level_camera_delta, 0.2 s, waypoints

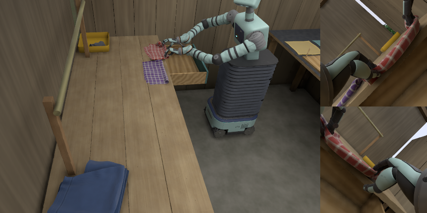R 84 1079 2079, -66 74 -10, -73 -67 -10, 40, tips 13 13 105, 18 65 105, 4 65 105. L 89 1080 1914, -66 75 2, 75 66 -1, 0, tips 13 -31 106, 18 -43 106, 3 -43 106. Base. Camera 1893, 2 66 75, 100 -4 0

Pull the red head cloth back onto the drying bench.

R497502500500500500499t500500500i500501500m500499499 L500500500t506459475i497527484m501515491 B500500500
